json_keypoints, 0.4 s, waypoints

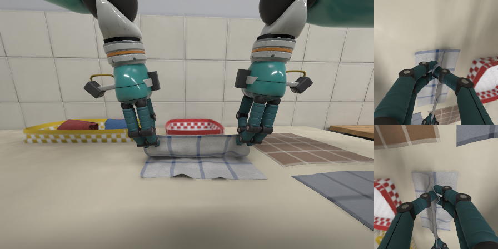R 436 -144 849, 18 8 -98, -98 4 -18, 0, tips 0 -7 146, 12 3 147, -12 2 147. L 447 60 845, 21 -13 -97, 98 -2 22, 0, tips 0 3 145, 12 -3 147, -12 -3 147. Base. Head -3 12. Camera 185 -5 933, 98 -5 -21, -5 -100 0
{"right": {"points": [414.6, -153.0, 966.2, 446.3, -144.1, 850.3, 426.6, -143.4, 846.7], "thumb": [0.0, -6.6, 146.3], "index": [11.5, 2.9, 147.5], "middle": [-11.5, 2.5, 147.3]}, "left": {"points": [421.0, 75.7, 961.1, 456.5, 59.7, 847.2, 437.0, 60.0, 842.8], "thumb": [0.0, 3.4, 145.3], "index": [11.5, -3.5, 146.7], "middle": [-11.5, -3.5, 146.7]}, "base": [0.0, 0.0, 0.000], "head": [-0.051, 0.210]}

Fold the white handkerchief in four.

{"right": {"points": [393.6, -149.2, 937.5, 431.8, -144.4, 823.4, 412.4, -143.8, 818.7], "thumb": [0.0, 9.0, 138.9], "index": [11.5, -10.3, 141.2], "middle": [-11.5, -9.1, 141.6]}, "left": {"points": [400.1, 71.8, 932.0, 442.8, 59.6, 820.0, 423.6, 59.8, 814.5], "thumb": [0.0, -9.9, 138.5], "index": [11.5, 7.4, 141.5], "middle": [-11.5, 7.4, 141.4]}, "base": [0.1, 0.1, 0.000]}
